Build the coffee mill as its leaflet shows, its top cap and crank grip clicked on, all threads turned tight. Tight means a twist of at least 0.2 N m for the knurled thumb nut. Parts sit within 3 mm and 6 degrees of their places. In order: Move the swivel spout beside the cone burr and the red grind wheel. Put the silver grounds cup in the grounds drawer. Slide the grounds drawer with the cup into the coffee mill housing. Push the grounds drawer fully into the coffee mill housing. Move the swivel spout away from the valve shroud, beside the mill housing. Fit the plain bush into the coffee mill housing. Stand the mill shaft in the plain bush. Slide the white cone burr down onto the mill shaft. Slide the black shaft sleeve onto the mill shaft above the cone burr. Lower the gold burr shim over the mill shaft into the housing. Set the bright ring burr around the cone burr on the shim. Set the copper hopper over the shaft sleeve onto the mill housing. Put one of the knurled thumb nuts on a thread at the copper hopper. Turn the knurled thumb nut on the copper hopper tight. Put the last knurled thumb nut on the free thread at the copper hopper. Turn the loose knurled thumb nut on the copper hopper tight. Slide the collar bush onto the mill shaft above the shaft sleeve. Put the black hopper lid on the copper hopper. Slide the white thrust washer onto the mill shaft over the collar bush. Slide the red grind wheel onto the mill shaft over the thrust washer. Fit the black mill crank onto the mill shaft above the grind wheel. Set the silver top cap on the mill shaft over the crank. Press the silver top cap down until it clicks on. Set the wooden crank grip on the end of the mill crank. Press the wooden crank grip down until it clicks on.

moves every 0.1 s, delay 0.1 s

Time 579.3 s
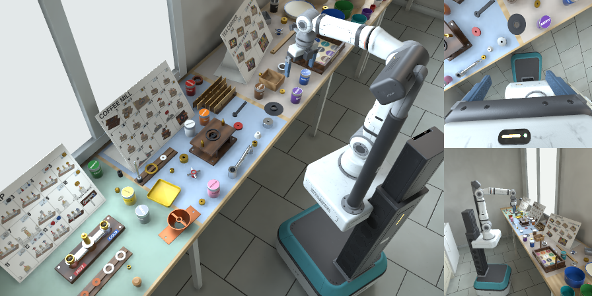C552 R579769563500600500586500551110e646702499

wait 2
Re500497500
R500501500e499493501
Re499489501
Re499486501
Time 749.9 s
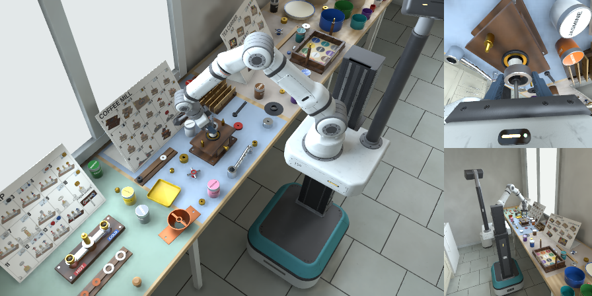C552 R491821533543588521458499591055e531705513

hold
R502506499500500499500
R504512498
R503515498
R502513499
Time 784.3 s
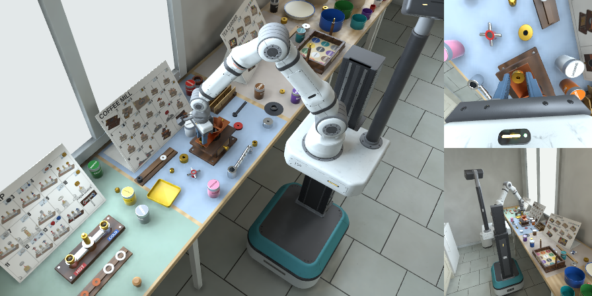C552 R481823517499600500432499573031e542695511

R500502500500445500500
R500502500500445500500
R501502500501448500500
R500501500500467500500
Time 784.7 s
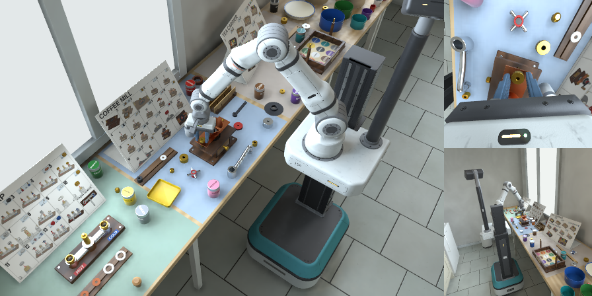C552 R481824517500600500401500512031e541695511

R500501500500487500500
hold
hold
hold
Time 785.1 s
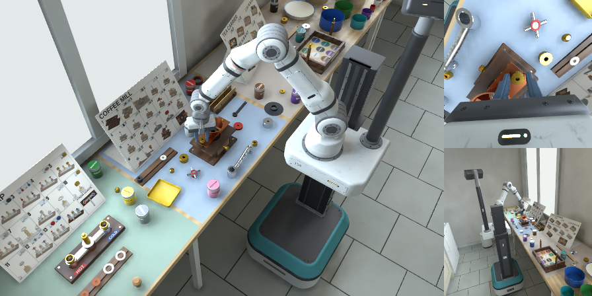C552 R481825517500600500401500483031e541696511

R500500500500500500485
hold
hold
hold
hold
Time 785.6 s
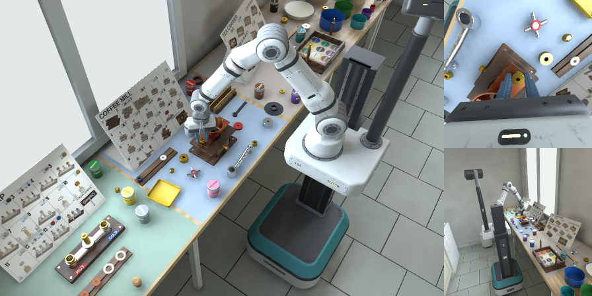C552 R481825517500600500402500483024e541696511

hold
R500500500500512500500
R500500500500533500500
R500500500500549500500
R500500500500554500500
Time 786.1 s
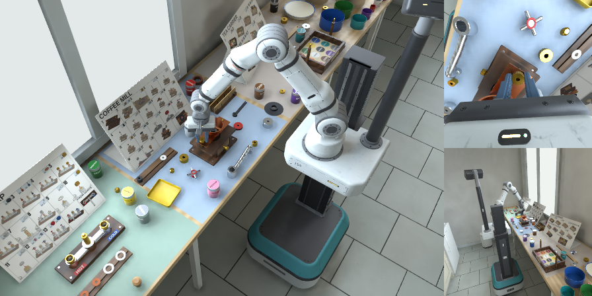C552 R481825517500600500400500503024e541696511

R500500500500555500500
R500500500500555500500
R500500500499555500500
R500500500499555500500
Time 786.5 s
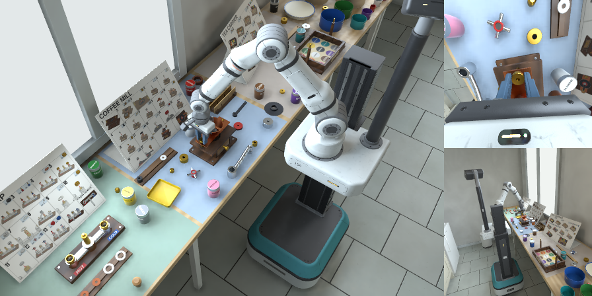C552 R481825517500600500438500578024e541696511

R500500500500556500500
R500500500500556500500
R500500500500555500500
R500500500500555500500
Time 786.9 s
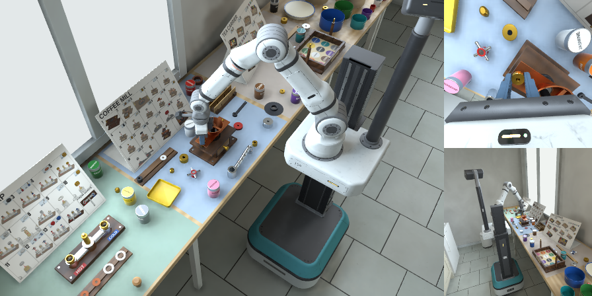C552 R481825517500600500512500599024e541696511

R500500499499555500500
R500500499499555500500
R500500499500555500500
R500500499500556501500
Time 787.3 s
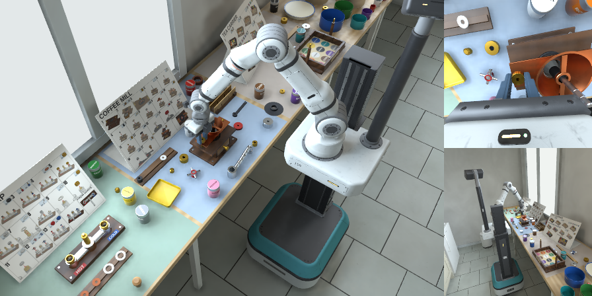C552 R481825517500600500578500562024e541696511

R500500499499556501500
R500500499499555500500
R500500499499555500500
R500500499500555500500
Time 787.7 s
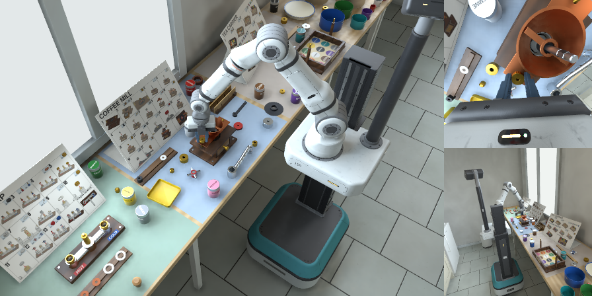C552 R481825517500600500600500498024e541696511

R500500499500555500500
R500500499499555501500
R500500499499556501500
R499500499500556500500
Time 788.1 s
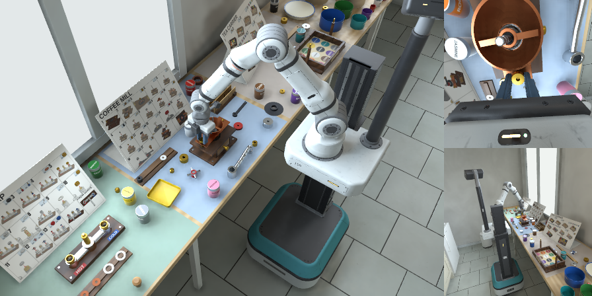C552 R481825517500600500570500428024e541696511

R499500499500544500500
R499500499500522500500
hold
hold
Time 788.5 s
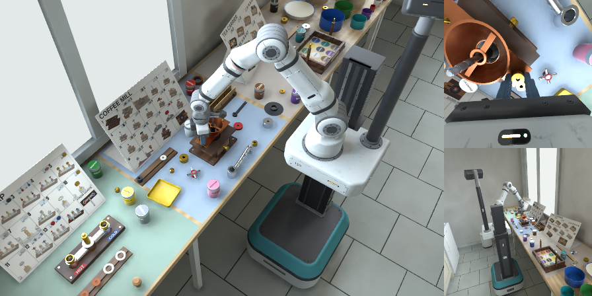C552 R481825517500600501517501402024e541696511

R499500499500500501510
R499500499500500501507
hold
hold
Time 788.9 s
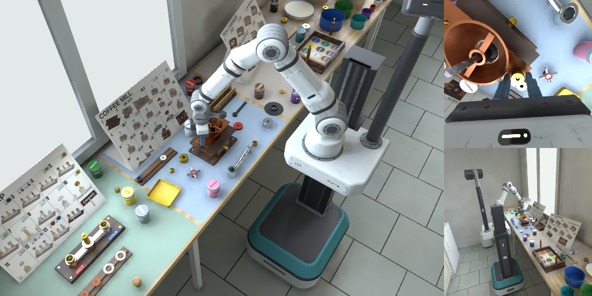C552 R481825516499600501517501401032e541696511

hold
R500499501
R500499501500496500500
R500498500500478500500
R501498500500459500500
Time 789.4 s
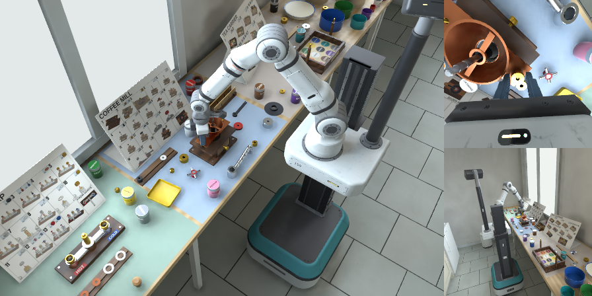C552 R481825517499600501522501402031e541695511

R500497500500448500500
R500497500500445500500
R500497500500444500500
R500498500500444500500
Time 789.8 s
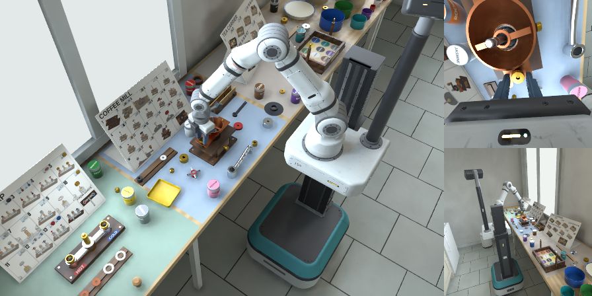C552 R481824517499600500581501442031e542695511

R500498500501445500500
R500498500501445500500
R500498500500445500500
R500499500500445500500
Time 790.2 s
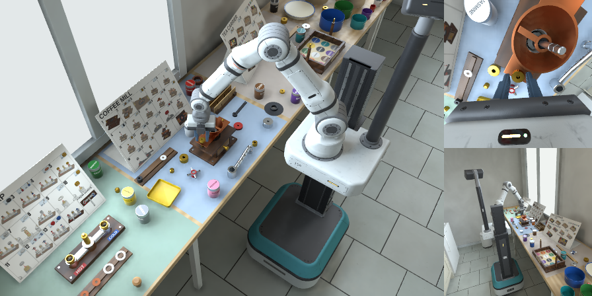C552 R481823517499600500600501507031e542695511

R500500500500445500500
R500500500501445500500
R500500500501445500500
R500500500500445500500
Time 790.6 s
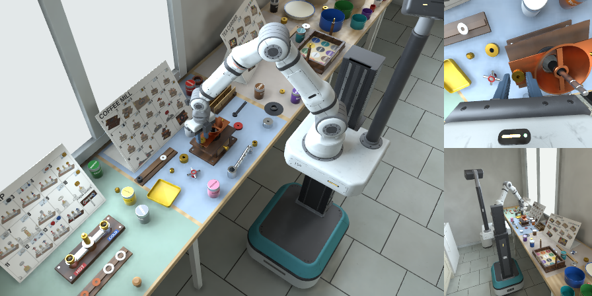C552 R481823517499600500566500575031e542695511

R500500500500445500500
R500500500500444500500
R500500500501444500500
R500501500501445500500
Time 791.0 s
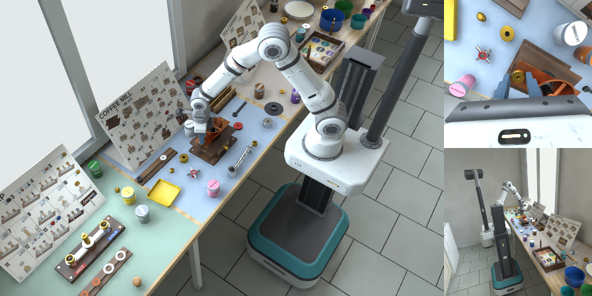C552 R481823517499600500493500600031e542695511

R500502500501445500500
R500503500500448500500
R500504500500467500500
R500504500500487500500
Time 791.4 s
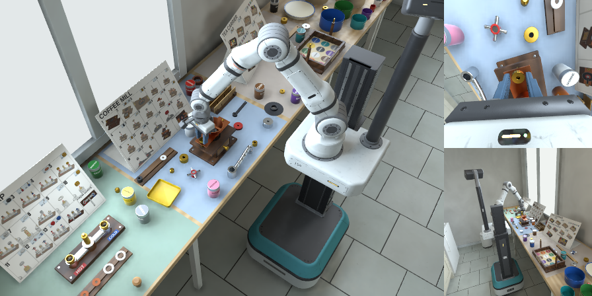C552 R481824517499600500421499561031e541695511

hold
hold
R500500500500500500485
hold
